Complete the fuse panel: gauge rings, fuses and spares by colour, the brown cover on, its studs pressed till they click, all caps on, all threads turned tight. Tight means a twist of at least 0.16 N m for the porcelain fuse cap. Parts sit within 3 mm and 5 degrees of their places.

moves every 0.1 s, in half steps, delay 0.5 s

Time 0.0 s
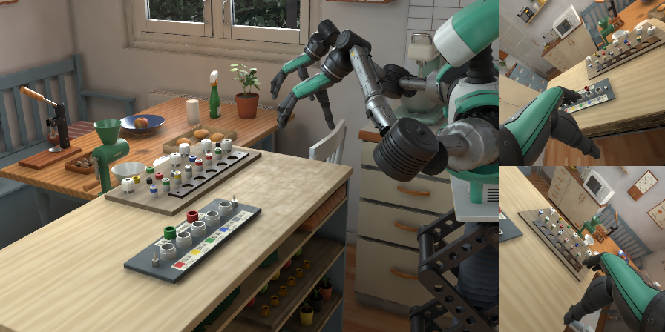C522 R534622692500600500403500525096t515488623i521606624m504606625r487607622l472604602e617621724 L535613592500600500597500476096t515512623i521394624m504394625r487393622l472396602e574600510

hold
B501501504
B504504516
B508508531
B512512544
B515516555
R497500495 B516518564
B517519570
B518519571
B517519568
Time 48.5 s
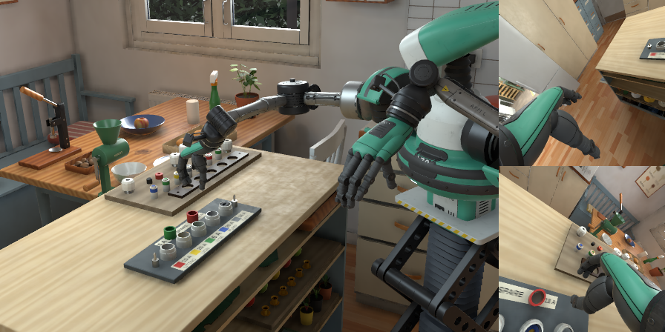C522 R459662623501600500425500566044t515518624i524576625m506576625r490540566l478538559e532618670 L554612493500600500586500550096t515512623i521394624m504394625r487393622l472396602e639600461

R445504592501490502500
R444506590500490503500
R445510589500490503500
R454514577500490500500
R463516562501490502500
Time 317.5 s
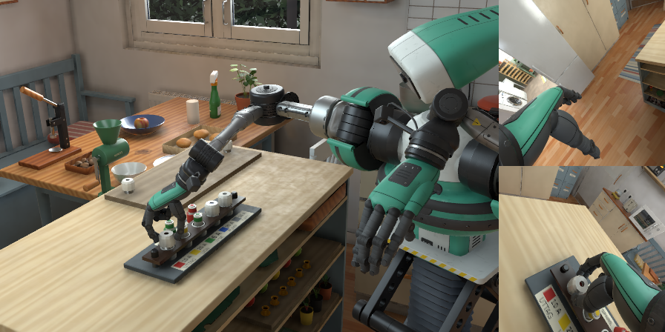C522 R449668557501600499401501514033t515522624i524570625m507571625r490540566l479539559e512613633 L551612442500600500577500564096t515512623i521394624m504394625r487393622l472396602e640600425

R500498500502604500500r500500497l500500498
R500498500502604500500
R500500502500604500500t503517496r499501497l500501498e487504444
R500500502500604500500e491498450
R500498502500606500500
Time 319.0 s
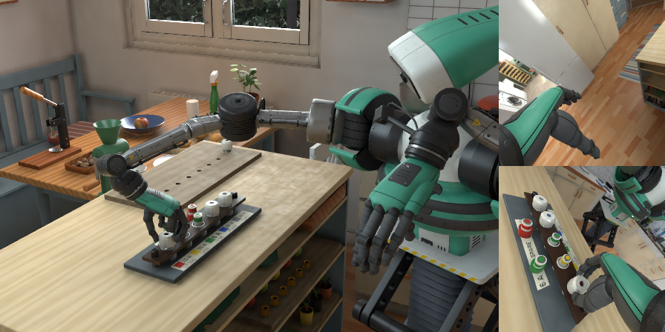C522 R450668556500600500600500501031t515524624i524569625m506570625r490543556l478542551e493608593 L551612442500600500577500564096t515512623i521394624m504394625r487393622l472396602e640600425

R500500502498604502500
R500500500500600502500
R500498500498566502500
hold
hold
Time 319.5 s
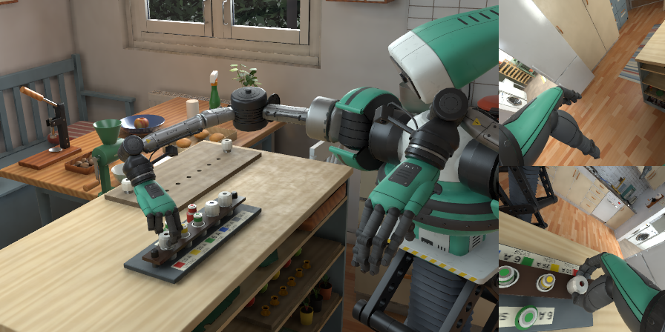C522 R450668556500600501556500417031t515524624i524569625m506570625r490543556l478542551e500610615 L551612442500600500577500564096t515512623i521394624m504394625r487393622l472396602e640600425

R500498500500500502500
R500498500
Rt502513497i498493498m500494498
Rt501505499i499497499m500498499
Rt500499500i500501500m500501500
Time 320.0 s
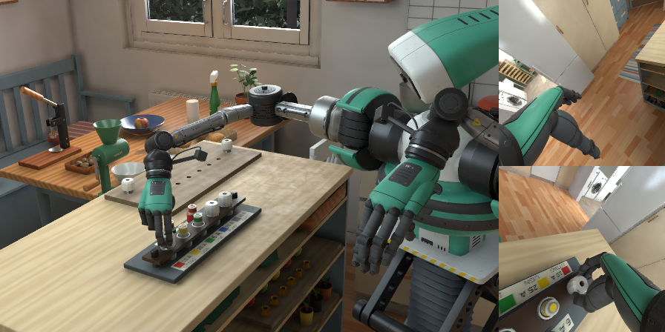C522 R450669557501600500501500400031t515524624i524569625m506570625r490543556l478542551e511613631 L551612442500600500577500564096t515512623i521394624m504394625r487393622l472396602e640600425

R500496500t500499500m500501500
R500496500500496500500t500498500i500502500m500502500
R500496500502460500500t500498500i500502500m500502500
R500496502502416500500t500496500i500504500m500504500
R500496500500396498500t500497500m500503500e441480415
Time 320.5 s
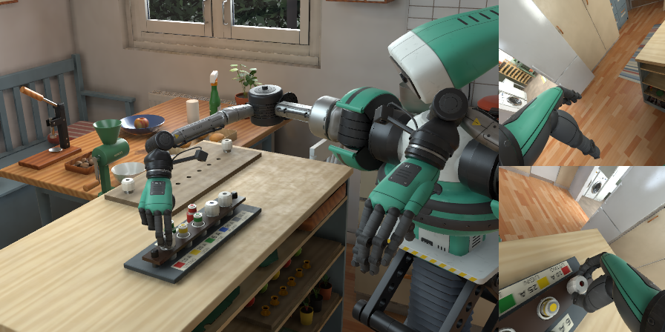C522 R450668557500600500500500400032t515523624i524570625m506571625r490543556l478542551e511613632 L551612442500600500577500564096t515512623i521394624m504394625r487393622l472396602e640600425

R500496498500390498500
R498494498500390500500i500501500r500498504l500499501
R502496500502390498500i500501500r500499503l501498505
R502496500502390498500r500498507l500499504
R502496500502390498500r500499504l500499503
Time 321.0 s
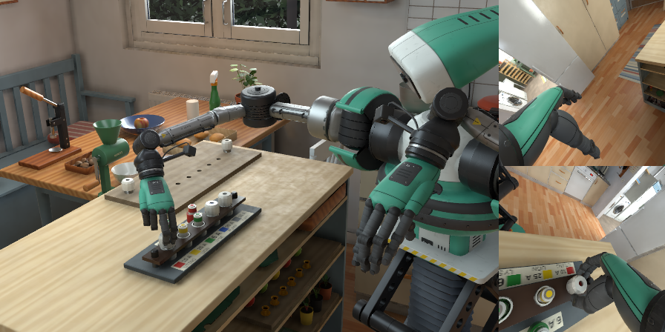C522 R450668557500600500540500409041t515519624i524574625m506575625r490543556l478542551e506611625 L551612442500600500577500564096t515512623i521394624m504394625r487393622l472396602e640600425

R500498500502390500500r500500504l500500502e489484436
R500498500502390500500r500500502e494472454
R502498500502392500500r500500502l501500502
R502498502502392500500r500500502e502474498
R500498502502390500500r500500502l500500502
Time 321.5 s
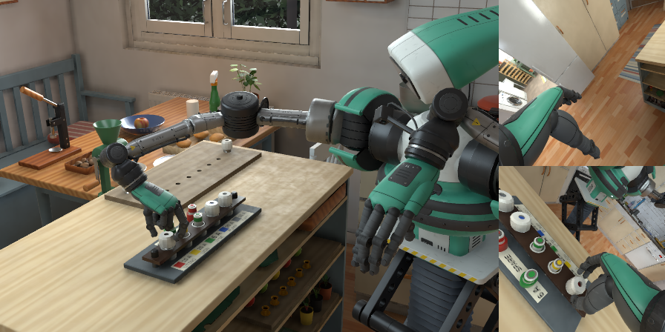C522 R450666557500600499600500498043t515518624i524576625m506576625r490541562l478540556e494609596 L551612442500600500577500564096t515512623i521394624m504394625r487393622l472396602e640600425

R500500502502390500500r500499501
R500502500502392500500
R500498500500392500500l501499501e515484552
R502498500500392500500
R502500500500392500500
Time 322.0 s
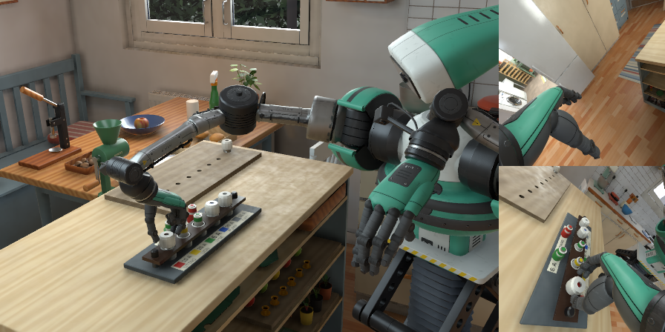C522 R449666556500600499562501579043t515518624i524576625m506576625r490541565l479540558e493603591 L551612442500600500577500564096t515512623i521394624m504394625r487393622l472396602e640600425

R502502500500392500500
R504504500500392498500e537542594
R502504500500392500500
R500504502498392500500
R500504500498392500500
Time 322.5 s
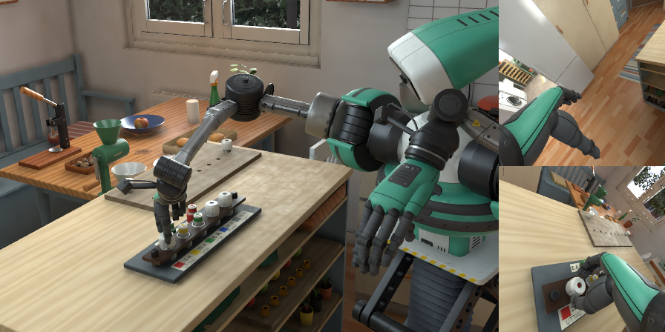C522 R449666556500600500464500593043t515518624i524576625m506576625r490540566l479539560e497599604 L551613442500600500577500564096t515512623i521394624m504394625r487393622l472396602e640601425

R500504500498394500500
R500504502498398500500
R498504504498404500500
R498502504496432500500
R496500502496470500500
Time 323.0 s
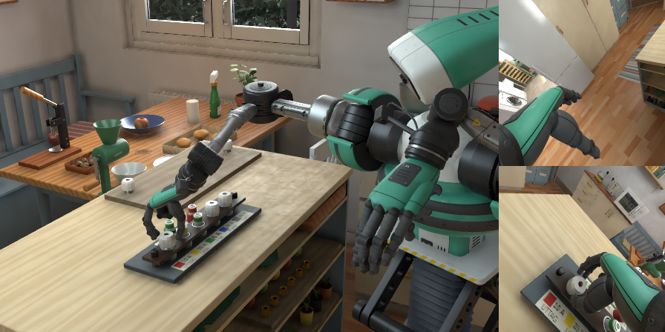C522 R450667556501600500401501517043t515518624i524576625m506576625r490540566l479539560e508609628 L551612442500600500577500564096t515512623i521394624m504394625r487393622l472396602e640600425

hold
R500500500
hold
hold
hold
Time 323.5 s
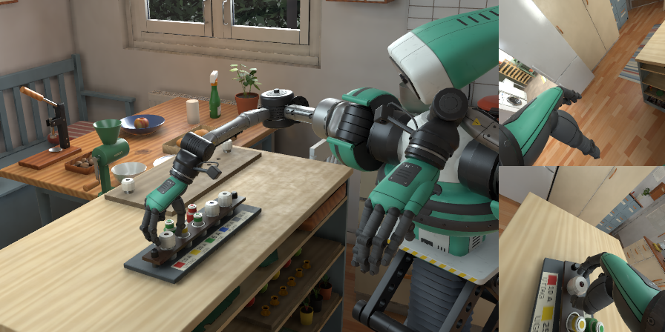C522 R450668556499600500419500441043t515518624i524576625m506576625r490540566l479539560e520617639 L551612442500600500577500564096t515512623i521394624m504394625r487393622l472396602e640600425

R502502502
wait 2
Ri499499500
R500500500t500504500i499495500m500495500
R500502500i500495500
R500502498t500504500i500495500m500495500
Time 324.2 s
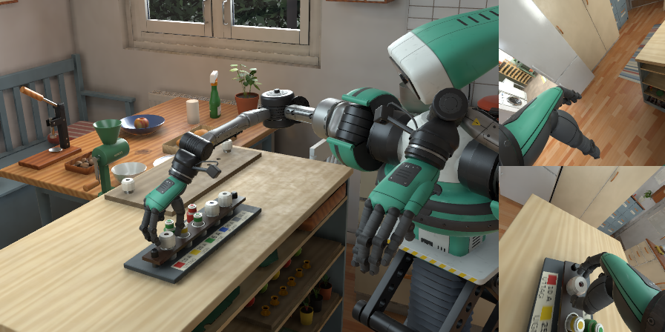C522 R450668557500600500420500440043t515518624i524576625m506576625r490540566l479539560e520618639 L551612442500600500577500564096t515512623i521394624m504394625r487393622l472396602e640600425

R498500498500506500500t500504500i500495500m500495500
R500500500500540500500t500499500i500495500m500495500
R502502500502574498500t500503500i500498500m500499500
R500502500502596500500t501512498i499495499m500495498r500500498l500501498
R500502502502606500500t502520495i498491497m499490496r500500497l500500497
R500500502500608500500t502521494i498489496m499489495r500500497
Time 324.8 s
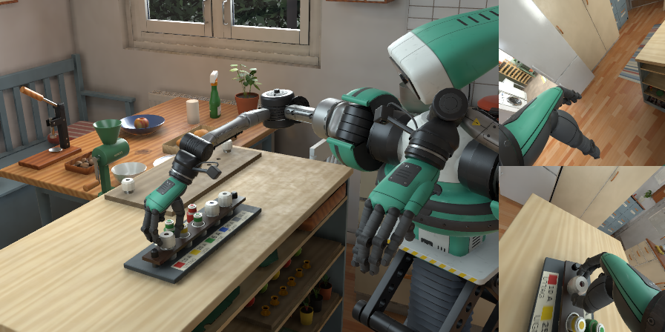C522 R449669556500600500419500441035t515521624i524570626m506571625r490540566l479539560e520617639 L551612442500600500577500564096t515512623i521394624m504394625r487393622l472396602e640600425

R500500502502610500500t501522494i499487496m499487495r500500497l501500497e435460417
R500500502502610500500i499487497m500487496r500500497
R500498502502610500500r500500497l501501498
R502500502502608500500i498489497r500500497l500500498e459482412
R502500500502608500500
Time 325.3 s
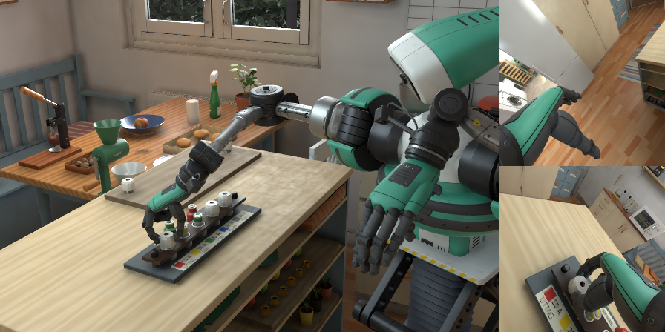C522 R449669556501600499401501514031t516524624i524568625m506570625r490540564l479539558e512613633 L551612442500600500577500564096t515512623i521394624m504394625r487393622l472396602e640600425

R500500500502608500500m499488496r500501497l500500498
R502500500502608500500e481500430
R502500500502608500500e489494440
R502500500500608500500r499501499l500501499
R502500500500608502500e494510468
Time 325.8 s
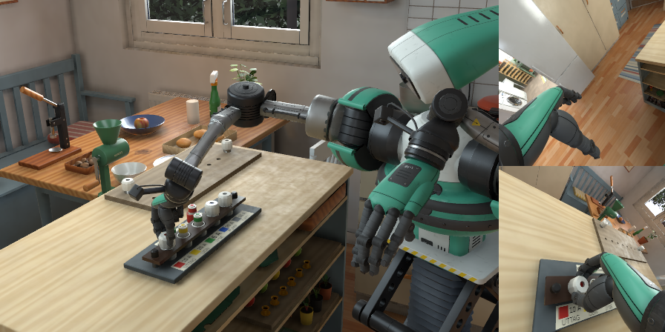C522 R449669556500600499472501596030t515523624i524567625m507569625r491540559l479539554e496605605 L551612442500600500577500564096t515512623i521394624m504394625r487393622l472396602e640600425

R502500500500608502500
R500500500500608500500r500502499l500501499
R500500500500608500500
R500500498500608502500e506506540
R500500498498608502500
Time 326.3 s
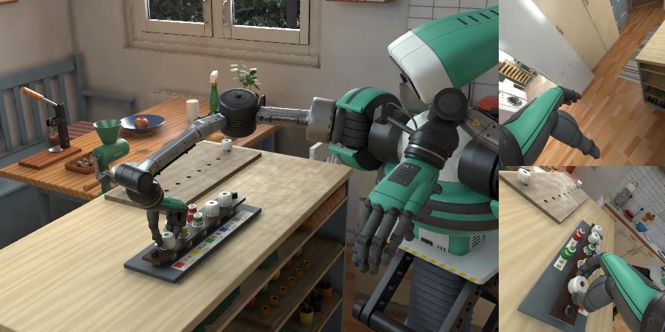C522 R449669557500600500560500580030t515523624i524567625m506569625r490541557l479540552e493605592 L551612442500600500577500564096t515512623i521394624m504394625r487393622l472396602e640600425

R500500498498608502500
R498502498500608500500
R498500498500608500500
R498500498498610502500
R498500498498610504500t508521494i497489497
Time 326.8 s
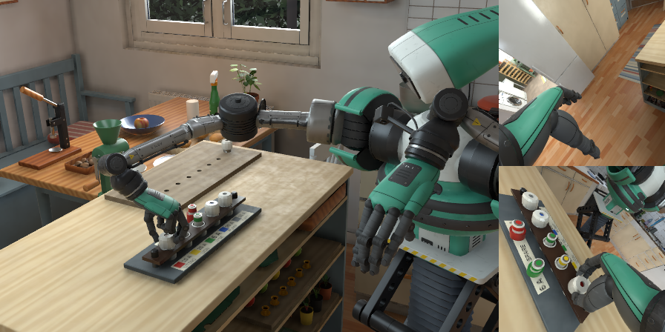C522 R450669557500600501600500491030t515524624i524568625m506570625r490543556l478541551e493609594 L551612442500600500577500564096t515512623i521394624m504394625r487393622l472396602e640600425

R496500498498608504500
R498500498498578502500t514521495
R502498500498534502500t517521495i497487497
Rt518521494i497487496m500492497
Rt519521494
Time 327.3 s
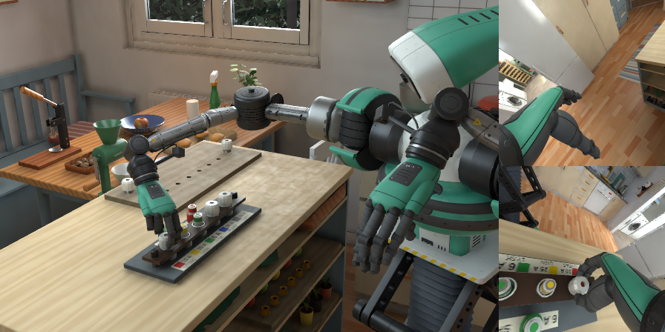C522 R450669556500600501535501406029t506525623i525567625m507570625r490543556l478541551e505611624 L551612442500600500577500564096t515512623i521394624m504394625r487393622l472396602e640600425

Rt514520495m500494498
R508500502t508508499i499494499m500497499
R508502502502500500500t500499500i501500500m499500500
Rt500499500i500501500m500501500
Rt501498500i500502500m500501500
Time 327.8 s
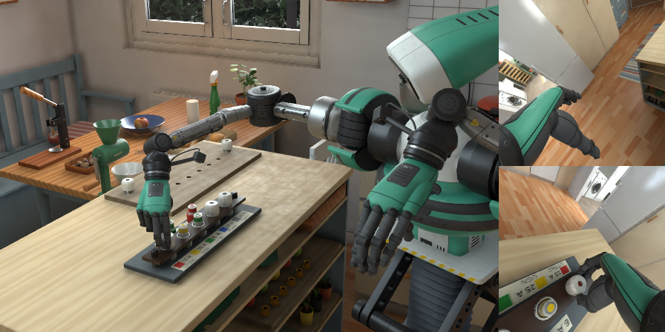C522 R448669556500600499500499400026t506526623i524568625m506565624r490543556l478541551e511613631 L551613442500600500577500564096t515512623i521394624m504394625r487393622l472396602e640600425

Rt502498500i500502500m500502500
Rt502497500i500504500m500503500
R502494502t507491501i500509500m500511500r500498504l500500503
R500484502t508488502i499511500m501516500r500499504l500499503
R500476500t507492501m501511500r500498507l501498506
R500470500m500504500l500499503
R502476500500468500500t502499500m500499500r500500503l500500503
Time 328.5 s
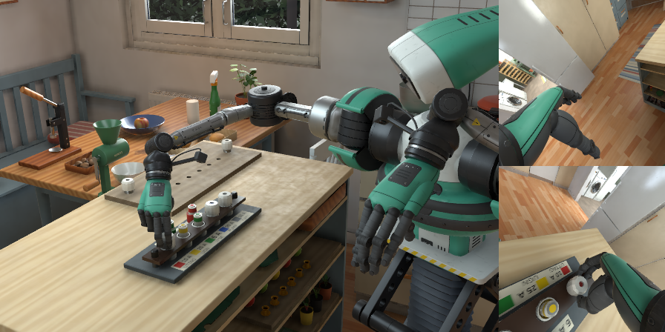C522 R449669556500600499500499400032t504522623i525570626m506569625r490543556l478541551e511613631 L551612442500600500577500564096t515512623i521394624m504394625r487393622l472396602e640600425

R500488500500422500500t502500500r500500502l500500502
R498496500502396500500r500500502e441480417
R498496498500390498500
R500494498500390498500r500500501l501500501
R502496498502390500500r500500501
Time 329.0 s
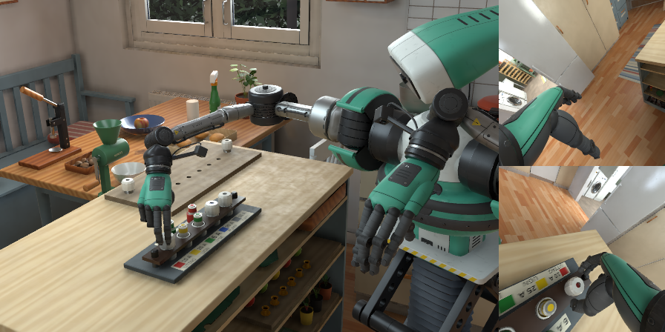C522 R449665557500600500500500400056t513512624i524582626m506583625r490540563l478540556e512612632 L551612442500600500577500564096t515512623i521394624m504394625r487393622l472396602e640600425

R500496500502388500500e469488402
R500496500502388498500l500499501
R500494498502394498500e489472428
R500496500502400500500e497456448
R498492510502416500500e502454470
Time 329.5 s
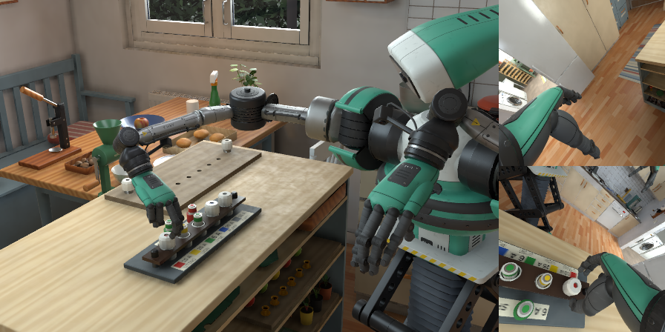C522 R449663557500600499578500437056t515511624i524582626m506582625r490541565l478540558e498609611 L551613442500600500577500564096t515512623i521394624m504394625r487393622l472396602e640600425

R494486522502446500500e502466490
R484482540502466500500e506476504
R473482558502468500500e508478516
R467486574502464500500
R461488588500462500500
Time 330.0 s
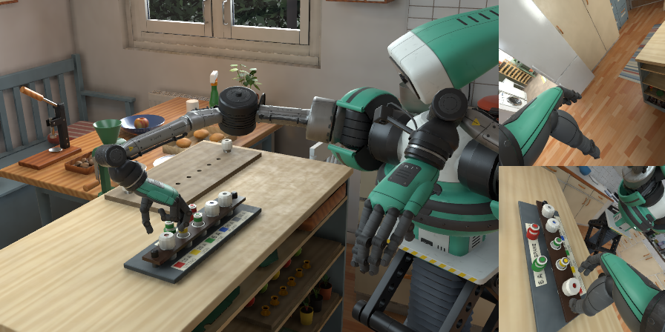C522 R449662556500600499595500532056t515511624i524582626m506582625r490540566l479539560e493603591 L551612442500600500577500564096t515512623i521394624m504394625r487393622l472396602e640600425

R459492596500462500500
R457494598502462500500
R455496596502460502500e510512546
R455498596502460502500e513520552
R457500598502462502500e511520548
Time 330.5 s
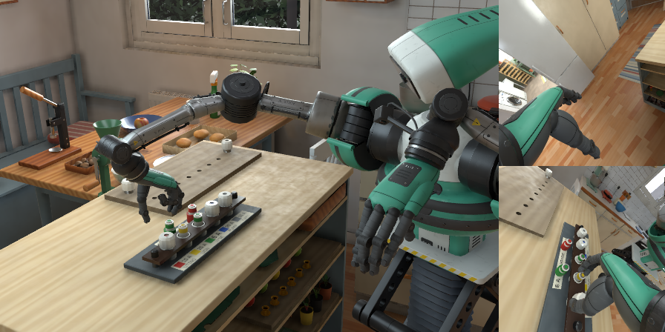C522 R444658569500600500574500568056t515511624i524582626m506582625r490540566l479539560e495596593 L551612442500600500577500564096t515512623i521394624m504394625r487393622l472396602e640600425

R457500598500462502500e514518546
R457502598500462502500e512526544
R457504598502462502500
R455508598502462502500
R455508596502460502500
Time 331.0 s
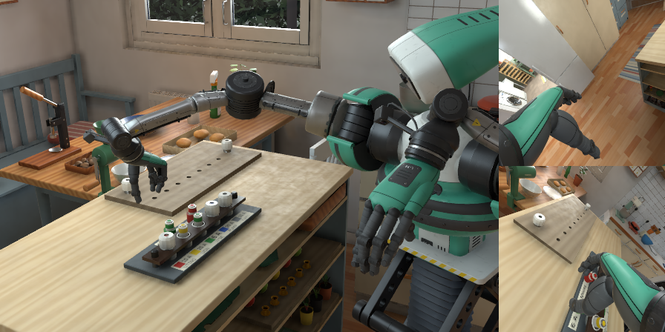C522 R432656595501600499544500590056t515511624i524582626m506582625r490540566l479539560e498598605 L551613442500600500577500564096t515512623i521394624m504394625r487393622l472396602e640600425

R457512598502460502500
R457514598500462502500
R459518590500462502500
R465522576500462504500e506524512
R473524558500464504500
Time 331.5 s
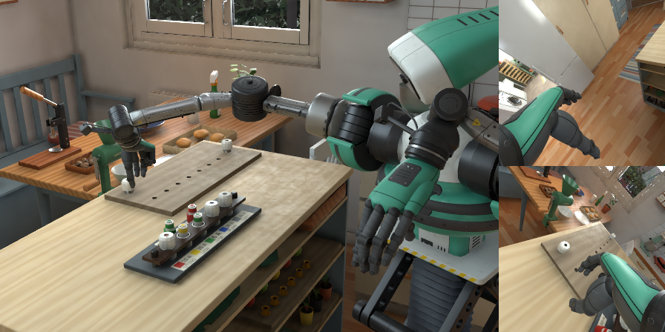C522 R421657621501600499510501600056t515511624i524582626m506582625r490540566l479539560e501603615 L551612442500600500577500564096t515512623i521394624m504394625r487393622l472396602e640600425

R482524538502470502500
R490516520500480502500
R496508508
R498502502500498502500
hold
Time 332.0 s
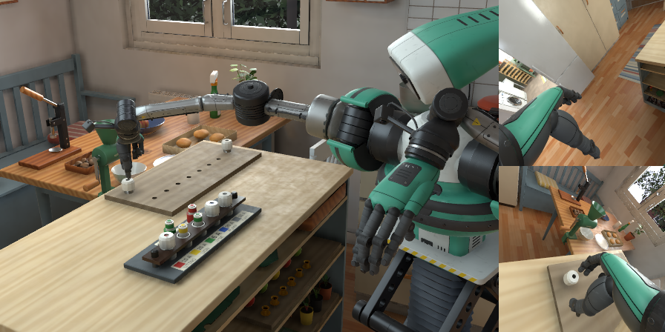C522 R410662645501600499473501596056t515511624i524582626m506582625r490540566l479539560e502608619 L551612442500600500577500564096t515512623i521394624m504394625r487393622l472396602e640601425

hold
hold
hold
R500498500
hold
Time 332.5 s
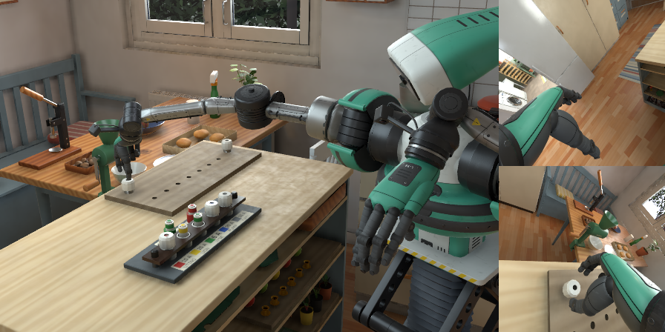C522 R407666651501600500458500591056t515511624i524582626m506582625r490540566l479539560e503610620 L551612442500600500577500564096t515512623i521394624m504394625r487393622l472396602e640601425

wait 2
R502520498t500505500i500495500m500495500e504498498 Le506488500
R506538498
R506538500500500502500t500505500i500495500m500495500
R504528502t500504500i500494500m500495500
R500512500t500504500i500494500m500495500
Ri500494500m500495500
R500500500t500504500i500494500m500495500
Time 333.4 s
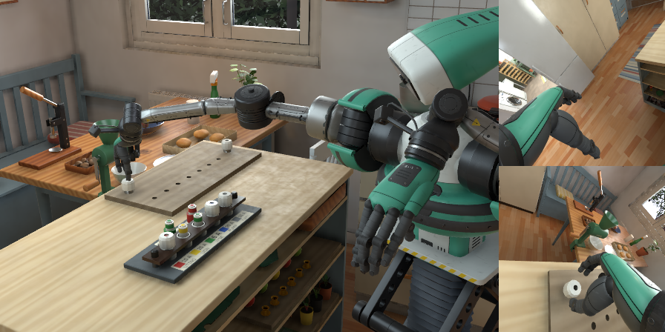C522 R407667650500600500458500591054t515512624i524581626m506581625r490540566l479539560e503610620 L551613442500600500577500564096t515512623i521394624m504394625r487393622l472396602e640600425

Rt500504500i500494500m500495500
Rt500504500i500494500m500495500
Ri499498499m500499499
R500498500t501510498i499496498m500497498r500500498l500501498
R500488500500498500500t501516497i499493498m500494498r500500497l501500497
